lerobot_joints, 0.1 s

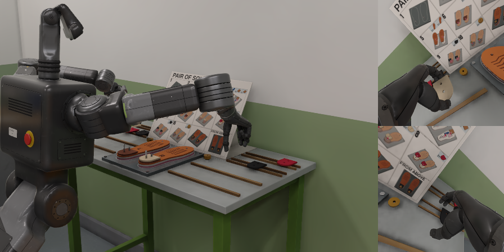R joints 119 54 -120 101 69 -53 58, 577 -285 80, 0 0 -100, 100 -4 0, 73, tips 15 3 124, 24 91 125, 6 91 126, -10 40 66, -21 39 60. L joints 109 58 -105 112 62 -61 60, 534 240 76, 1 0 -100, -100 6 -1, 60, tips 15 -10 125, 24 -85 126, 7 -85 125, -10 -43 56, -22 -42 51. Torso joints 218. Base. Camera -689 -1274 582, 70 67 -26, 69 -72 -1
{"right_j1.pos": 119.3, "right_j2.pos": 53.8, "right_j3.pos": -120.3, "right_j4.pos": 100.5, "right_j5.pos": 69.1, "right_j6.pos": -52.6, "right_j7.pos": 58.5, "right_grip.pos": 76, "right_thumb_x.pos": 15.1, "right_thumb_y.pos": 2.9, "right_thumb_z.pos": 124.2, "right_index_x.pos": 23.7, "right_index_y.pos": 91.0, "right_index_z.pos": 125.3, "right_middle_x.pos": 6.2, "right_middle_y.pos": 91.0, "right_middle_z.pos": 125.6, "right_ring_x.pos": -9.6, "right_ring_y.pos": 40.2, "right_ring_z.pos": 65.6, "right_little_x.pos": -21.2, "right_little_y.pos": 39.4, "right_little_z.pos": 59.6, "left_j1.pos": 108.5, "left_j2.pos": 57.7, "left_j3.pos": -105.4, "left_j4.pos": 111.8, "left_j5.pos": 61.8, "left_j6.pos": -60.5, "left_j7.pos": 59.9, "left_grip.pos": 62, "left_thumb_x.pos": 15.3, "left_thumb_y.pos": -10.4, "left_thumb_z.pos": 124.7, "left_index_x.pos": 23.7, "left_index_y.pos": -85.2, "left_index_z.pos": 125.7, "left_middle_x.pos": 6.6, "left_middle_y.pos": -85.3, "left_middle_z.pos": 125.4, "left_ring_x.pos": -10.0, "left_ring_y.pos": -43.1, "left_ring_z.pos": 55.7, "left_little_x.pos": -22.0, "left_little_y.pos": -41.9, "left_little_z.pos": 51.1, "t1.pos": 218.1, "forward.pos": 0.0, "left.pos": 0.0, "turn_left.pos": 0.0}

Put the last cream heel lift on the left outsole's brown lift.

{"right_j1.pos": 117.2, "right_j2.pos": 52.1, "right_j3.pos": -120.0, "right_j4.pos": 88.4, "right_j5.pos": 76.0, "right_j6.pos": -48.3, "right_j7.pos": 47.0, "right_grip.pos": 77, "right_thumb_x.pos": 15.3, "right_thumb_y.pos": 2.8, "right_thumb_z.pos": 124.2, "right_index_x.pos": 23.7, "right_index_y.pos": 91.4, "right_index_z.pos": 125.2, "right_middle_x.pos": 6.2, "right_middle_y.pos": 91.2, "right_middle_z.pos": 125.6, "right_ring_x.pos": -9.7, "right_ring_y.pos": 39.5, "right_ring_z.pos": 66.1, "right_little_x.pos": -20.6, "right_little_y.pos": 39.5, "right_little_z.pos": 59.1, "left_j1.pos": 109.0, "left_j2.pos": 55.2, "left_j3.pos": -104.0, "left_j4.pos": 121.2, "left_j5.pos": 58.9, "left_j6.pos": -67.8, "left_j7.pos": 71.5, "left_grip.pos": 47, "left_thumb_x.pos": 16.2, "left_thumb_y.pos": -25.1, "left_thumb_z.pos": 123.6, "left_index_x.pos": 22.7, "left_index_y.pos": -78.6, "left_index_z.pos": 125.6, "left_middle_x.pos": 6.4, "left_middle_y.pos": -78.5, "left_middle_z.pos": 124.3, "left_ring_x.pos": -10.1, "left_ring_y.pos": -43.3, "left_ring_z.pos": 55.5, "left_little_x.pos": -21.3, "left_little_y.pos": -41.1, "left_little_z.pos": 50.9, "t1.pos": 216.7, "forward.pos": 0.0, "left.pos": 0.0, "turn_left.pos": 0.0}
